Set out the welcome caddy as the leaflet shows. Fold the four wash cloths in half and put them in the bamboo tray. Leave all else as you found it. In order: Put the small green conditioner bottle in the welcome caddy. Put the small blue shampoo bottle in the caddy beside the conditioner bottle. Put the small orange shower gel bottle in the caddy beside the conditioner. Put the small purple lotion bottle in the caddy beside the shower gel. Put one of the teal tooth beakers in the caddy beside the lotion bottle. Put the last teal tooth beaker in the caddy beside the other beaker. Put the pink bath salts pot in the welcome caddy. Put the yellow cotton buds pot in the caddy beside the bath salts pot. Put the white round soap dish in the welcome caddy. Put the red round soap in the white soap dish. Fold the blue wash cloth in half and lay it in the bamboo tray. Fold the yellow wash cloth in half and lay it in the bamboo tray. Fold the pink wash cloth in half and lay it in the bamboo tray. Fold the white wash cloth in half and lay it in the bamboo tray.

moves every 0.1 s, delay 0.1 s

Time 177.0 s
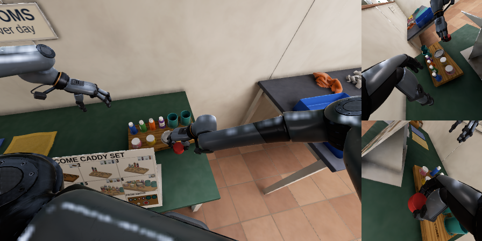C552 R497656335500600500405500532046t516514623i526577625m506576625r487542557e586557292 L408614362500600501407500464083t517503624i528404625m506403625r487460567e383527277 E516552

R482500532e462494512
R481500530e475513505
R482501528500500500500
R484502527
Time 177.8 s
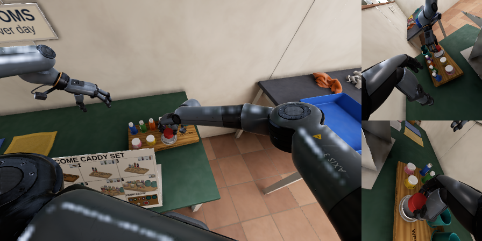C552 R484660357500600500405500531046t516514623i526577625m506576625r487542557e561567297 L408614362500600501407500464083t517503624i528404625m506403625r487460567e384527277 E516552

R500513502
R500510501
R500505500
R500501500
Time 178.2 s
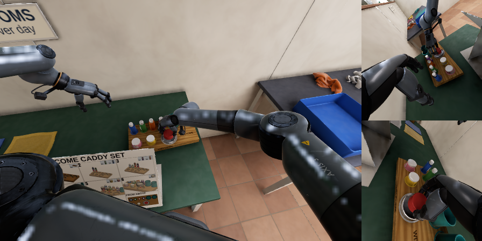C552 R483665358500600500405500531046t516514623i526577625m506576625r487542557e559571296 L408614362500600501407500464083t517503624i528404625m506403625r487460567e383527277 E516552

hold
hold
R500502500
R500505500
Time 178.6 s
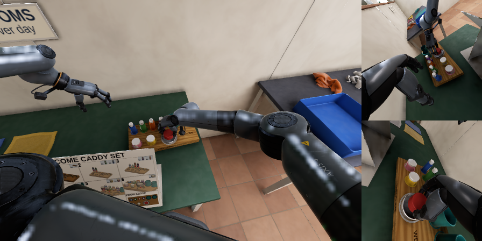C552 R483665358500600500405500531046t516514623i526577625m506576625r487542557e559571296 L408614362500600501407500464083t517503624i528404625m506403625r487460567e384527277 E516552

R500507500
R501508500
R501507500
R501506500
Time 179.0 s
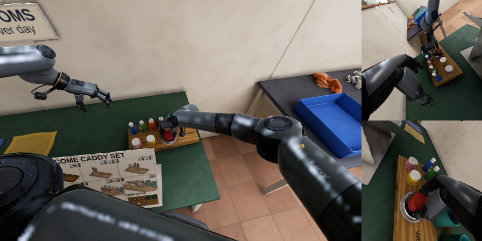C552 R483668358500600500405500531046t516514623i526577625m506576625r487542557e557575295 L408614362500600501407500464083t517503624i528404625m506403625r487460567e384527277 E516552

R500503500
R500501500
hold
hold
Rt500508500i500496500m500496499
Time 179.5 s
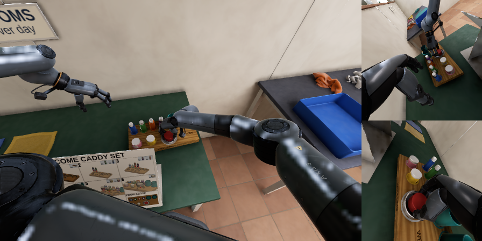C552 R483669358500600500405500531046t516514623i526577625m506576625r487542557e557576294 L408614362500600501407500464083t517503624i528404625m506403625r487460567e383527277 E516552

Rt500503500i500499500m500499500
Rt500499500i500501500m500501500
Ri500501500m500501500
Rt500498500i500502500m500502500
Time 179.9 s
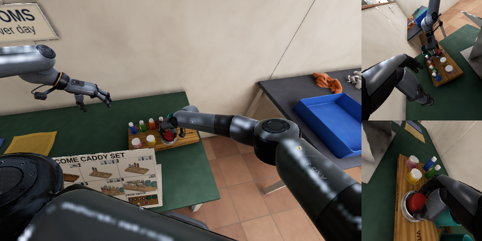C552 R483669358500600500405500531049t516513624i526579625m506577625r487542557e557576294 L408614362500600501407500464083t517503624i528404625m506403625r487460567e383527277 E516552

Rt500498500i500503500m500502500
Rt500495500i501506500m500507500r500499501
Ri501506500m500508500r500499505
Rr500499505
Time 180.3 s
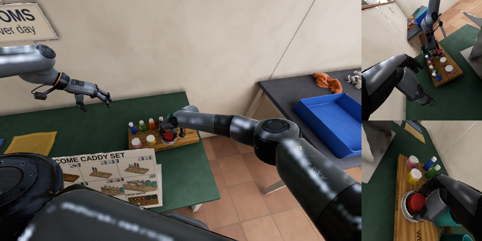C552 R483669358500600500405500531057t516509624i527583625m506582625r487542558e557576295 L408614362500600501407500464083t517503624i528404625m506403625r487460567e383527277 E516552

Rt501499500r500499506
Rr500499505
hold
Rr500500502
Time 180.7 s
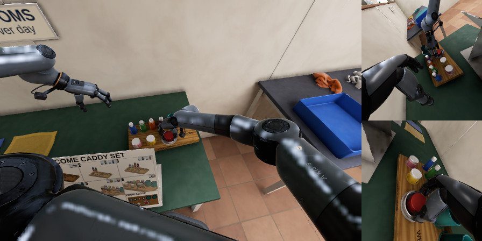C552 R483669358500600500405500531062t517508624i527586625m506586625r487540565e557576294 L408614362500600501407500464083t517503624i528404625m506403625r487460567e383527277 E516552

hold
hold
R500494500
R500488500t500499500e505487505
R500482500
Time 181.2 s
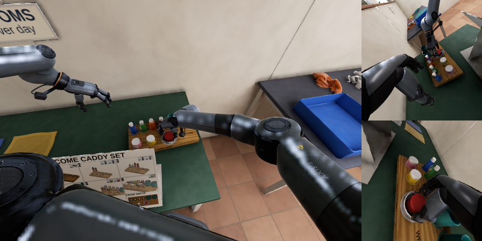C552 R483667358500600500405500531062t517507624i527586625m506586625r487540566e558573295 L408614362500600501407500464083t517503624i528404625m506403625r487460567e383527277 E516552

R500477500i500501500m500501500
R500470500
R501465499
R502464498e512470505
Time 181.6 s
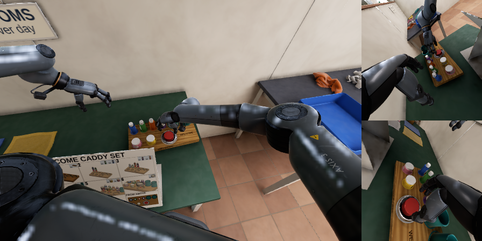C552 R483656358500600501405500531063t517507624i527587625m506587625r487540566e561566297 L408614362500600501407500464083t517503624i528404625m506403625r487460567e383527277 E516552

R505466498t500498500i500502500m500502500
R510468496499503500500
R515471493499505500500t500497500i500502500m500502500
R521473491500506500500t500497500i500503500m500503500
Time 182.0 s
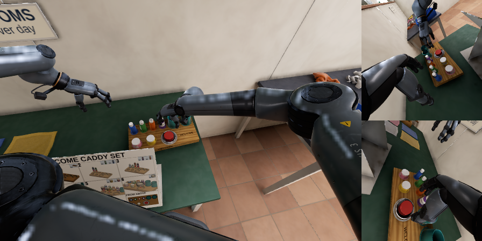C552 R487642357500600500406500534066t517505624i527588625m506588625r487540566e568553299 L408614362500600501407500464083t517503624i528404625m506403625r487460567e384527277 E516552

R524475489500507500500e520461494
R525476488499507500500t500497500i500503500m500503500e518460491
R525476489499507500500t500497500i500503500m500503500e516462489
R525476489499507500500t500496500i500503500m500504500
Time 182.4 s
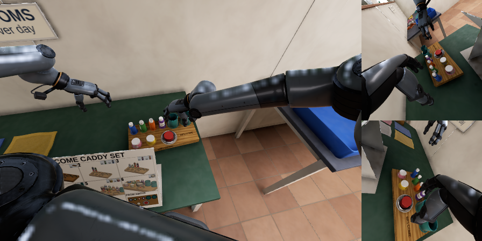C552 R498630352500600500411500545074t517502624i528592625m506592625r487540566e577532295 L408614362500600501407500464083t517503624i528404625m506403625r487460567e383527277 E516552

R525477489499507500500
R522480490500506500500t500497500i500503500m500503500
R518483492500505500500t500498500
R514487493499504500500
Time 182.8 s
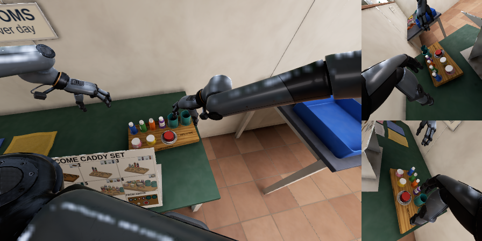C552 R507622349500600500415500552081t517498624i528595625m506596625r487540566e583523290 L408614362500600501407500464083t517503624i528404625m506403625r487460567e383527277 E516552

R510491495499503500500i500501500
R505496497
R501499499
hold
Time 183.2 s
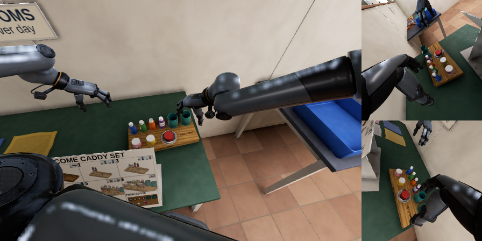C552 R510618347500600500417500555083t516497624i528597625m506596625r487540566e587520287 L408614362500600501407500464083t517503624i528404625m506403625r487460567e383527277 E516552

hold
R506499499500502500500 L503499500500498500500
R512497498500504500500e510497493 L507497501500496500500
R519495496500507500500t500504501i500498501m500498500e517499489 L512495501500495500500t500496500i500502500m500502500r500500499
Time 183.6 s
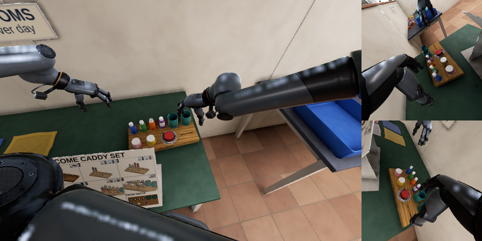C552 R512618347500600499418500557083t516497624i528597625m506596625r487540566e588519286 L409614362500600501407500462083t517503624i528404625m506403625r487460567e384527276 E516552

R523494495500508500500t500501500i500498500m500499500e523502486 L515494501500495500500t500499500r500500499
R529493493500510500500t500503500i500499500e528503481 L518493501500493500500t500497500i500502500m500502500
R532491493500512500500t500499499m500499499e530503477 L520493502500492500500t500500499r500500501
R537490492500513500500t501500500e530502473 L522492503500491500500t500497500i500502500m500502500r500500501
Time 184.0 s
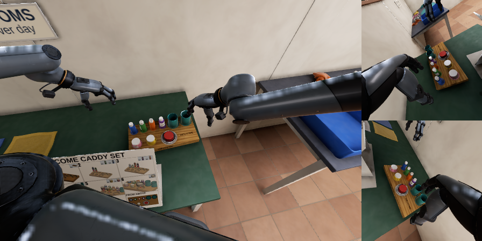C552 R522615344500600500426500567078t517500624i528595625m506595625r487540566e597520280 L415611362500600500411500454078t517500624i528406625m506405625r487460566e383526275 E516552

R540489492500514500500t500505501i500497500m500497500r500500499e529500469 L524491503500489500500t500499500i500501500
R542489491500515500500t500501500i500500499m500499500r500500501e525498468 L525491503500489500500
R542489491500515500500t500504500i500499500m500498500r500500499e523499467 L525491502500489500500
R541489491500515500500t500499499i500499500r500500501e520499467 L525491503500489500500i500501500m500501500
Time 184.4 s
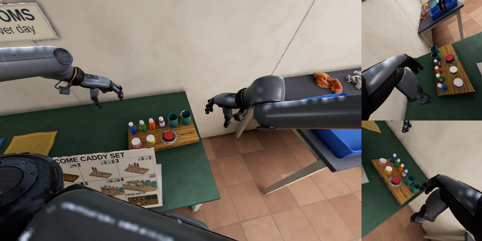C552 R542610341500600500445499583075t517502624i528594625m506593624r487540566e612520263 L426607364500600500421500439076t517499624i528407625m506407625r487460567e383525273 E516552

R541490491500515500500t500501500i500497500m500498500 L525491503500490500500t500498500i500502500m500502500
R541489492500515499500t500505500i500495500m500496500r500500498 L525491503500490500500t500496500r500500499
R541489492499515499500t500501500i500501500m500499500r500500501 L525491503500489500500t500498500i500502500m500502500r500500499
R541489491499515500500t500504500i500499500m500498500r500500499 L525491503500489500500t500497500i500502500m500502500
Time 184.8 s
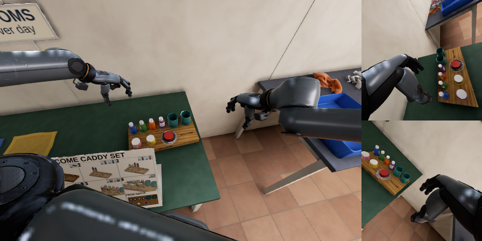C552 R559605337500600500465500594068t517505624i528590625m506590624r487540566e619520249 L437603365500600500431499427071t517496624i528409625m506409625r487460566e383525273 E516552

R541489491500515500500t500499500m500499500r500500501 L525491503500489500500t500493500i500504500m500504499r500500498
R541489491500515500500t500503500i500497500m500498500 L525491503500489500500t500498500i500501500m500501500r500500501
R541489492500515499500t499500500 L525492503500489499500t500494500i500504500m500503500r500500499
R541489492499515499500t500502500e503500472 L525491504500489499500t500502500i500501500m500501500r500500501
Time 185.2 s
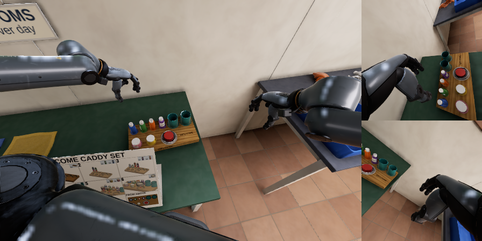C552 R575601334500600501484499599066t517506624i527589625m506588624r487540566e622521238 L447600366500600499442499419065t517492624i527412625m506411624r487460566e384525276 E516552

R541489492499515500500t500506500i500497500m500496500r500500498e501500473 L525491504500489500500t500501500m500501500r500500501
R538489493500514500500t500501500i500499500m500499500r500500501 L523492503501490500500t500503500
R535491493500512500500t500504500i500497500m500497500r500500499 L520493502501491500500t500501500i500501500m500501500
R530492494500511499500t500497500i500499500m500501500r500500501 L518493502500492500500
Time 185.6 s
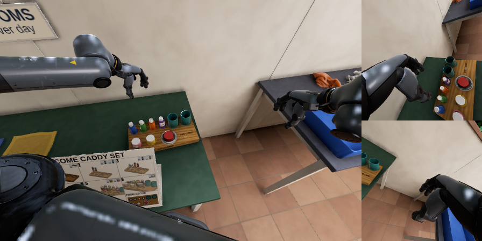C552 R592596330500600500505500600061t517509624i527587625m506586624r487540566e623522225 L457596368500600500455500411064t517493624i527413625m506412624r487460567e385528281 E516552

R525493495500509499500t500498500 L515494502500494500500e504502512
R519495496500507500500m500501500 L511496502500495500500t500499500e504500510
R513496497500505500500 L508497501500496500500
R507498498 L504499500
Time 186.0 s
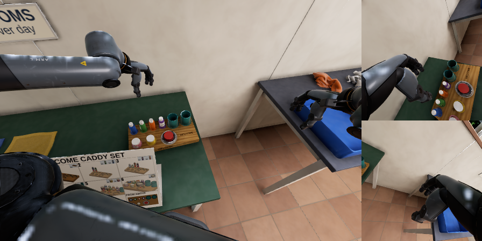C552 R602594328500600500519500598062t517508624i527586625m506586624r487540566e623524218 L463594369500600500464500407063t517493624i527414625m506413624r487460567e386530287 E516552

hold
hold
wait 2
E501500
E516498
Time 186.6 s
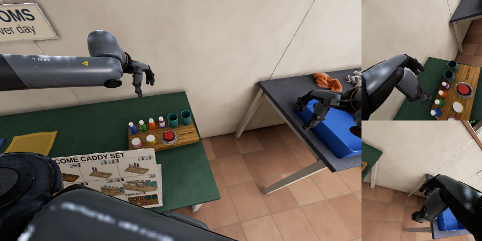C552 R603594328500600500519500598062t517508624i527586625m506586624r487540567e623524218 L464594369500600500464500407063t517493624i527414625m506413624r487460567e387530287 E516552

E544494
E579490
E610486
E630483
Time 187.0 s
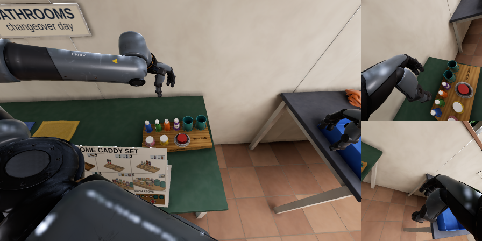C550 R624594297500600500544500590062t517508624i527586625m506586624r487540567e615525186 L501594373500600500441500419063t517493624i527414625m506413624r487460567e405530315 E532550

E636482
E627484
R500500500500501500500 E603487
E568491
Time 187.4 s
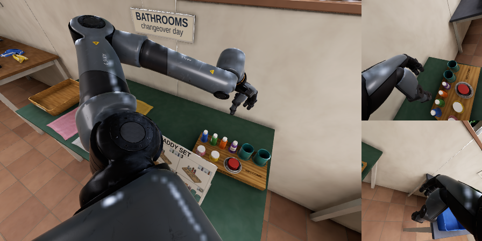C546 R640596222500600500585500553062t517508624i527586625m506586624r487540567e574526132 L574596351500600500408500462063t517493624i527414625m506413624r487460567e462532351 E563546

hold
hold
hold
hold
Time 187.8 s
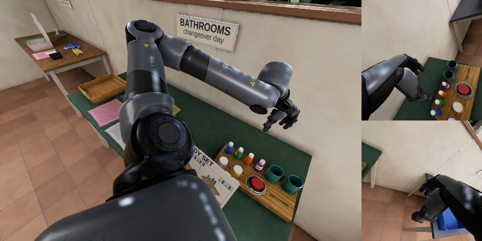C545 R637596205500600500591500542062t517508624i527586625m506586624r487540567e561526123 L588596341500600500404500473063t517493624i527414625m506413624r487460567e477532355 E570545

hold
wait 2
B494500500
B481500500
B465500500
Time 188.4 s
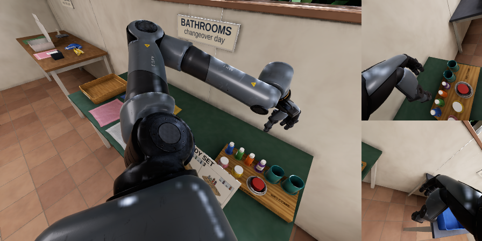C545 R637596204500600500591500542062t517508624i527586625m506586624r487540567e560526123 L588596341500600500404499474063t517493624i527414625m506413624r487460567e476532355 E570545

B453500500
B448500500
B451500500
B460500500
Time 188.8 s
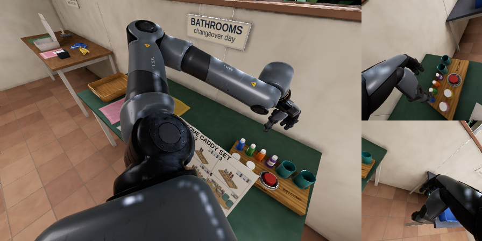C544 R638595204501600500591499542062t517508624i527586625m506586624r487540567e563526124 L589595341500600500404501474063t517493624i527414625m506413624r487460567e479532356 E570545

R507503502 B474500500
B490500501
B500500504
B502500509
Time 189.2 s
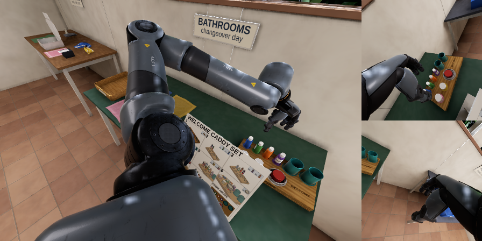C545 R638596204501600500591499542062t517508624i527586625m506586624r487540567e561526124 L589596341500600500404500474063t517493624i527414625m506413624r487460567e478532355 E570545

B500500516
B500500522
R495497500 B500500527
L498499501 B500500532
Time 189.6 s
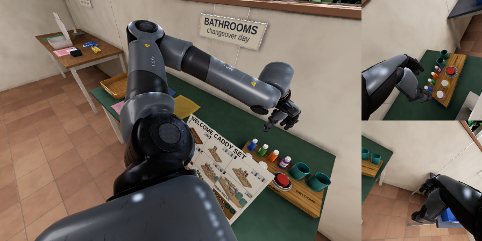C545 R638596204500600500591499542062t517508624i527586625m506586624r487540567e560526123 L588596341500600500404500474063t517493624i527414625m506413624r487460567e478532355 E570545

B499500537
B500500542
B500500547
R499499501 B500500552
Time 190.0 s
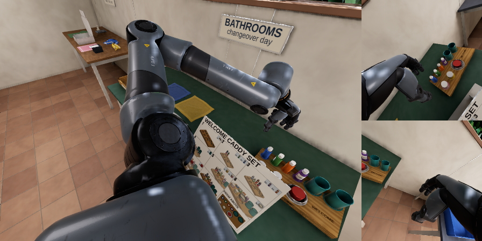C545 R637596204500600500591500542062t517508624i527586625m506586624r487540567e560526123 L588596341500600500404500474063t517493624i527414625m506413624r487460567e476532355 E570545

R499499501500499500500 B500500556
L499500501 B500500560
L500500501 B500500565
B500500569
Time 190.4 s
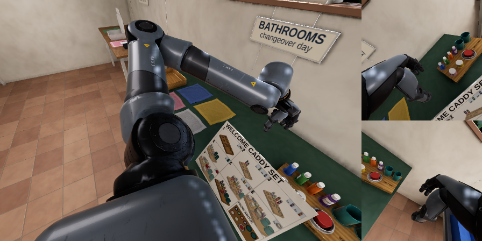C545 R638596204500600500590500543062t517508624i527586625m506586624r487540567e559526122 L588596341500600500404500474063t517493624i527414625m506413624r487460567e480532355 E570545

R499500501 L499500500 B500500572
B500500575
B500500579
B500500581
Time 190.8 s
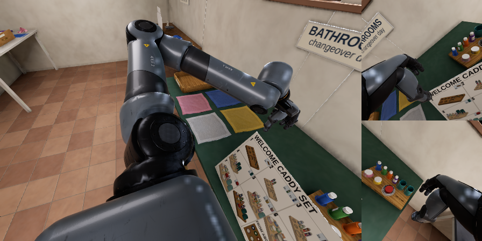C545 R637596205500600500590500543062t517508624i527586625m506586624r487540567e558526122 L588596341500600500404500474063t517493624i527414625m506413624r487460567e480532355 E570545

B500500583
R500500500 B500500585
B500500587
B500500588
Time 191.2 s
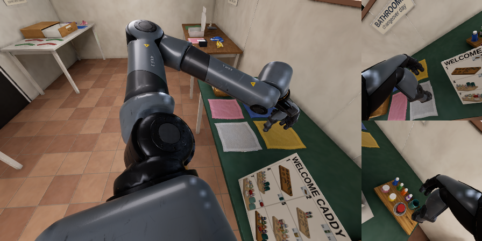C545 R637596205500600500590500543062t517508624i527586625m506586624r487540567e558526121 L588596341500600500404500474063t517493624i527414625m506413624r487460567e481532355 E570545

B500500588
B500500588
L499499500 B500500588
B500500588
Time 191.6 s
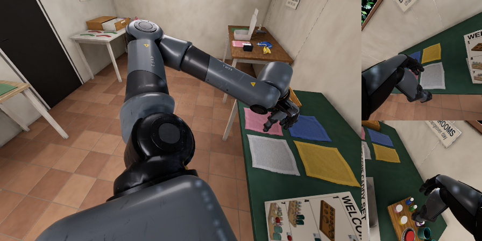C545 R637596205500600500590500543062t517508624i527586625m506586624r487540567e558526121 L588596341500600500404500474063t517493624i527414625m506413624r487460567e481532355 E570545

B500500587
B500500586
L500500500 B500500584
B500500582
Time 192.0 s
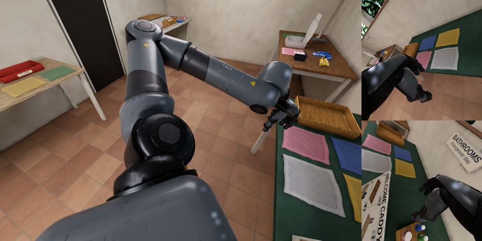C545 R637596205500600500590500543062t517508624i527586625m506586624r487540567e561526124 L588596341500600500404500474063t517493624i527414625m506413624r487460567e476532355 E570545

B500500579
B500500577
B500500574
B500500571
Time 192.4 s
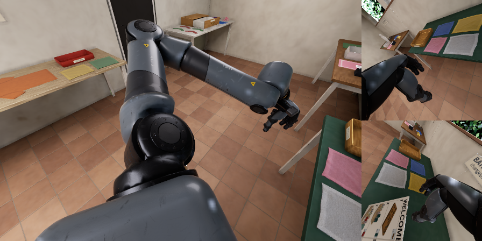C545 R637596205500600500590500543062t517508624i527586625m506586624r487540567e558526122 L588596341500600500404500474063t517493624i527414625m506413624r487460567e480532355 E570545

B500500567
B500500563
R500500499 B500500558
B500500554
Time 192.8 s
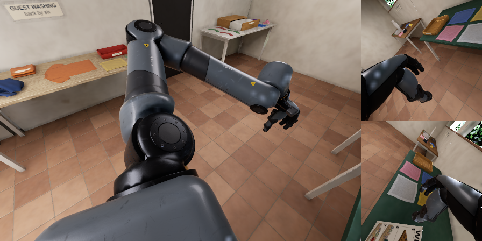C545 R637596205500600500590500543062t517508624i527586625m506586624r487540567e561526123 L588596341500600500404500474063t517493624i527414625m506413624r487460567e476532355 E570545

L500500499 B500500549
B500500544
R499500499 L501500499 B500500539
B500500534
